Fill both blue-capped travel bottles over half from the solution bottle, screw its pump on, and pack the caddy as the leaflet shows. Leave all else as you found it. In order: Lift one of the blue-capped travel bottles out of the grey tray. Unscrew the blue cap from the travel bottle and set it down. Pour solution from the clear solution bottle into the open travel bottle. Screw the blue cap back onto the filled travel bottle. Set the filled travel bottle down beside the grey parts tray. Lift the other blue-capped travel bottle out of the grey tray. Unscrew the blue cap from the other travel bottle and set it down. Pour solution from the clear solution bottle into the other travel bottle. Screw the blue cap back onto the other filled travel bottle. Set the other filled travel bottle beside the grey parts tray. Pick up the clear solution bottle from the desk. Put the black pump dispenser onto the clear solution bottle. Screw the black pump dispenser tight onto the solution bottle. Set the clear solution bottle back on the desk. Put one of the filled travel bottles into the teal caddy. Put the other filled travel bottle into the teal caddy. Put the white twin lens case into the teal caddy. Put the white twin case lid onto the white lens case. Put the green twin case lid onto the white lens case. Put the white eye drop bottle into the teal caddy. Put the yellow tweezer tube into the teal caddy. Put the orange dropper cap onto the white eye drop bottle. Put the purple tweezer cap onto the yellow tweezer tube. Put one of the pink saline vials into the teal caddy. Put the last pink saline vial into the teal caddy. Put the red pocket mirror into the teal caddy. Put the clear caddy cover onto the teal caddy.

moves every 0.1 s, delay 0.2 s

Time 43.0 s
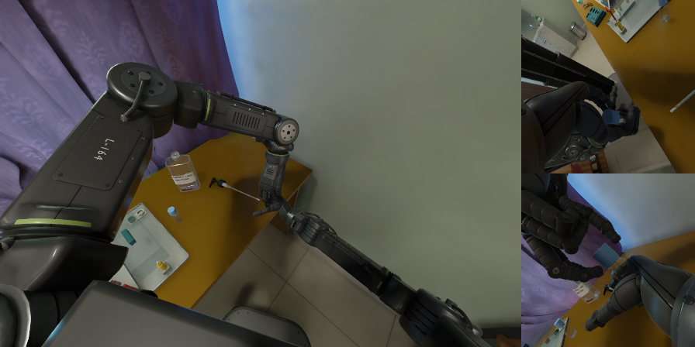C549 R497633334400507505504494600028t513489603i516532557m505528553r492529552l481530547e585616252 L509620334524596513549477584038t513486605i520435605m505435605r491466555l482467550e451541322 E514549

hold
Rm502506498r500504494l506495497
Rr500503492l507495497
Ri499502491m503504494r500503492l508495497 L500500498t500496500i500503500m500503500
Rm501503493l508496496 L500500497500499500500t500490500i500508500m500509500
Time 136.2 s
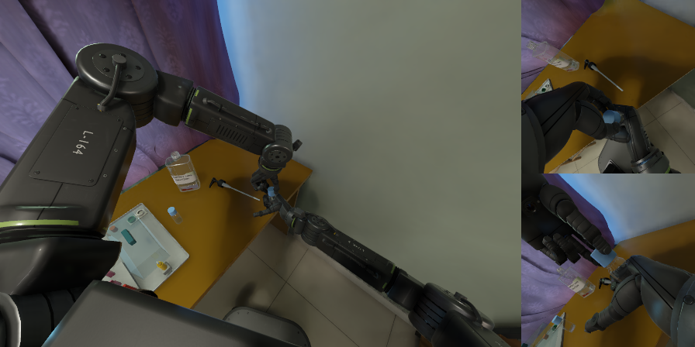C549 R497634333401511505506507600028t513488602i515528553m504531559r492526550l480532547e588613254 L509620335532591474568459439020t513476604i520444605m505444605r492466554l482467549e446534320 E514549

L501499499510568492500r500500498
L502499499510569491500i499507498r500500498l500500498e466517497
L501499498509568491500m500507498r500500498l500500498
L501499498509568491500
L501499498510568491500r500500498l500499498
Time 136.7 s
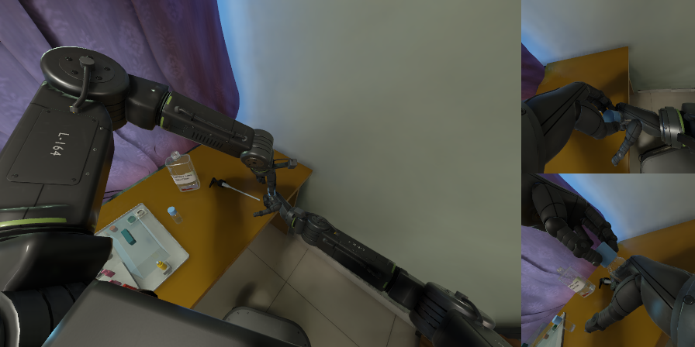C549 R498634333401511505506508600028t513488602i515528554m504531559r492526550l480532547e589613254 L509620335510593465481467407018t513476604i520445605m505445604r492466551l483467546e434536319 E514549

L501500498510568491500
L501500498510568491500
L501500498509568491500
L500499497509569491500t499485495m500508497r500499499l500499499
L500499497508565491500e513530505
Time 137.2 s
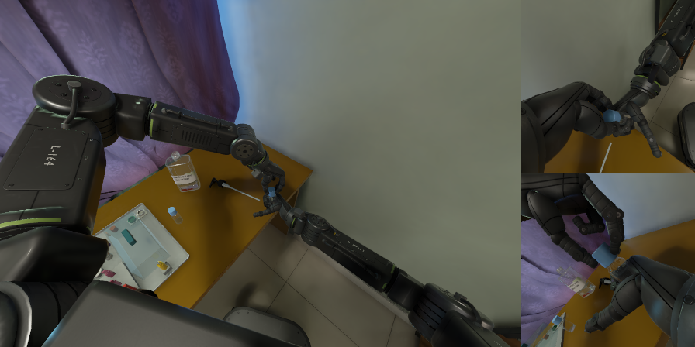C549 R498635333401511505506508600028t513488602i515528553m504531559r492526550l480532547e588613254 L509621335490597480407484468018t514475604i520445605m505444605r492466549l482466544e425545318 E514549

L500499497505546493500
hold
Lt495485495r500499499l500499500
L500499499500502500500
Lt493485495i500508498m501506498
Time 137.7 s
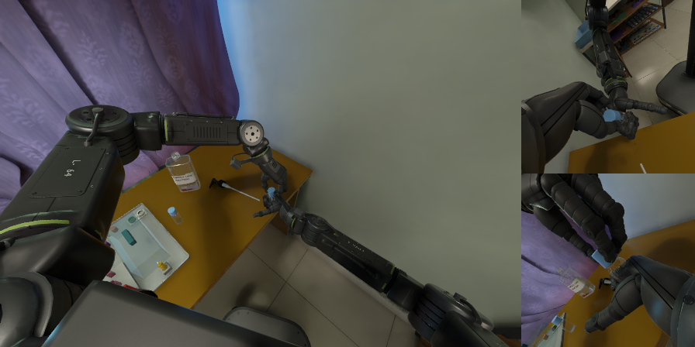C549 R497635333401511505506507600028t513488602i515528554m504531559r492526551l480532547e588614254 L509621335493600499411494545017t516475604i519445605m504446605r492465548l482466543e428557319 E514549

hold
R500499499500499500500 Lt494489496i500506498m501505498
Lt498496499i499502499m500502499
Lt500501500i499499500m499500500
Lt500501500i499499500m500498500
